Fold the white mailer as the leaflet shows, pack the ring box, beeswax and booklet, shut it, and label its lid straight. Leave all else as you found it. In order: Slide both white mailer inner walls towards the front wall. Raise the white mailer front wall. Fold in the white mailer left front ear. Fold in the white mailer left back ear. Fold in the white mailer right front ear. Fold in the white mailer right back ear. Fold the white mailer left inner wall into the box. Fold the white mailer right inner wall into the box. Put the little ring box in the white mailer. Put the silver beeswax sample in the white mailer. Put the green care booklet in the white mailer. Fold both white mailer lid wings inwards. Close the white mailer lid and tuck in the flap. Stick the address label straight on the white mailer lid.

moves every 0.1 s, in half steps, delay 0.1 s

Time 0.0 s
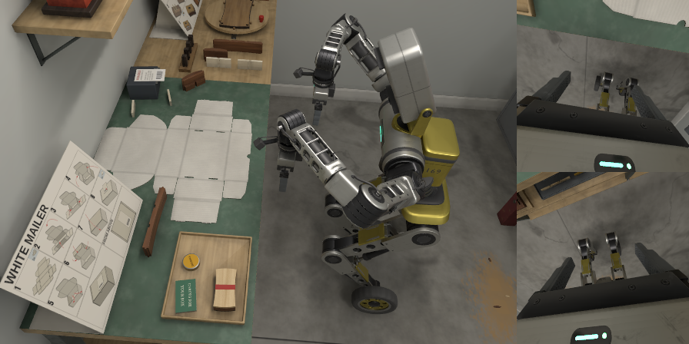C550 R558739522500600500515500599110e584697588 L527739449500600500515500599110e569696392

hold
R500498500 L500498500
R500490500e500490500 L500490500e500490500
R500478500e500478500 L500478500e500478500
R500470500e500468500 L500470500e500468500
R500462500e500462500 L500462500e500462500
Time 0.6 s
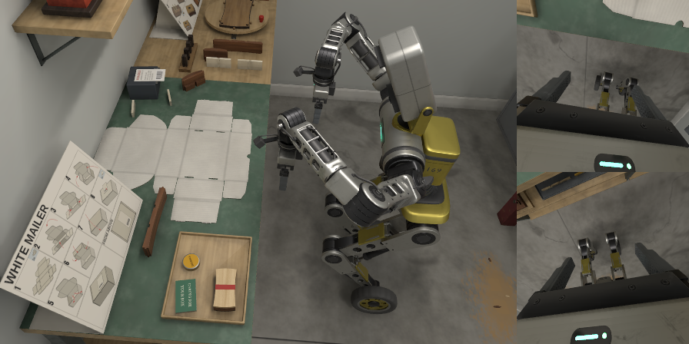C550 R558738522500600500515500599110e584694588 L527737449500600500515500599110e569694392

R500454500e500458500 L500454500e500458500
R500446500e500454498 L500446500e500454502
R500450500e500454498 L500452500e500454502
R500454500e500456500 L500454500e500456500
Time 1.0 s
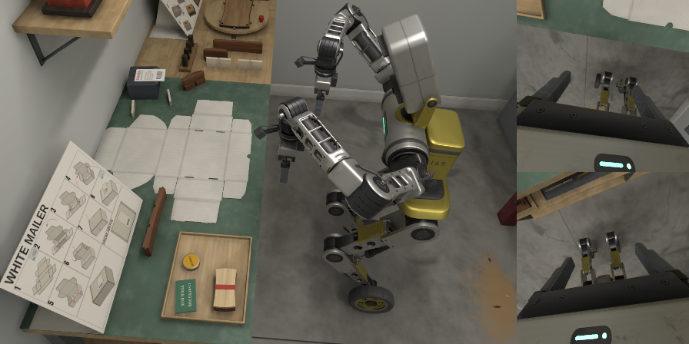C550 R558727522500600500515500599110e584685588 L527726449500600500515500599110e569685392

R500458500e500456500 L500458500e500458500
R500458500e500456500 L500458500e500458500
R500458500e500458500 L500458500e500456500
R500460500e500458500 L500458500e500458500
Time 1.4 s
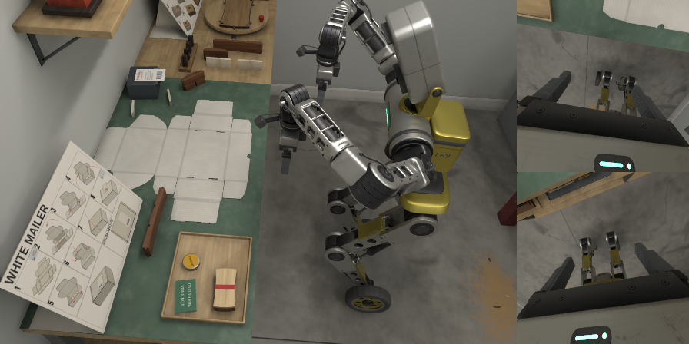C550 R558717522500600500515500599110e584676587 L527717449500600500515500599110e569675392

R500460500e500458500 L500458500e500458500
R500456500e500458500 L500458500e500458500
R500458500e500458500 L500460500e500458500
R500460500e500458500 L500458500e500458500
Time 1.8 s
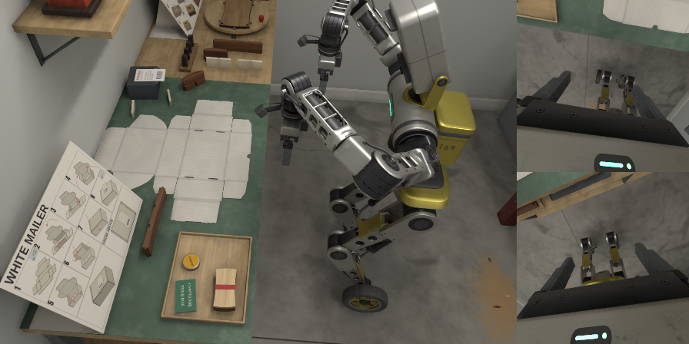C550 R558708522500600500515500599110e584667587 L527707449500600500515500599110e569666392

R500458500e500458500 L500458500e500458500
R500456500e500458500 L500458500e500458500
R500458500e500458500 L500458500e500458500
R500460500e500458500 L500460500e500458500
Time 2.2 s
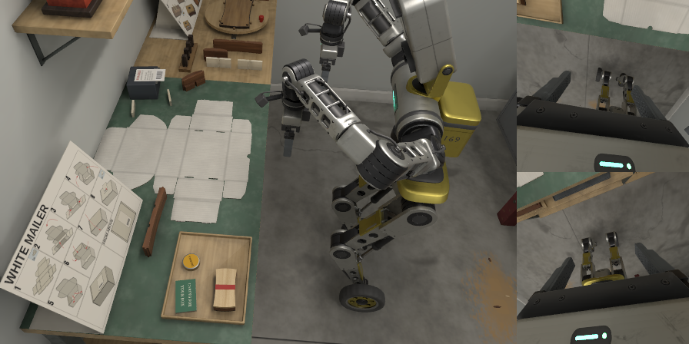C550 R558700522500600500515500599110e584657587 L527699449500600500515500599110e569657392

R500460500e500458500 L500460500e500458500
R500458500e500458500 L500458500e500458500
R500460500e500458500 L500458500e500458500
R500460500e500460500 L500458500e500458500
